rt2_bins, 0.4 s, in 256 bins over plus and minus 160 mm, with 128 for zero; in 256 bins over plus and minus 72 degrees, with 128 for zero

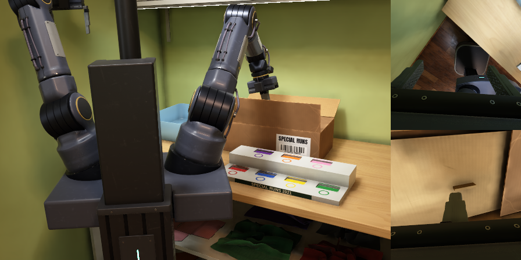R 517 -461 166, -14 -20 -97, -54 -80 25, 0. L 457 264 504, 0 0 -100, 0 -100 0, 110. Base. Camera -997 -123 565, 95 -3 -30, -4 -100 -4

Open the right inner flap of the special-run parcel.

0 96 80 124 108 141 127 255 128 128 128 128 128 128 0 128 128 128
